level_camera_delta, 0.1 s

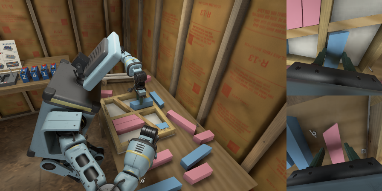R 48 781 485, 0 100 0, -42 0 91, 63. L 0 744 939, 0 100 0, -41 0 91, 49. Base. Camera 843, 2 59 81, 100 -4 0

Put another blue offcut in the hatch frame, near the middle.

R500515500500500500500 L500518499500500500498 B500500500
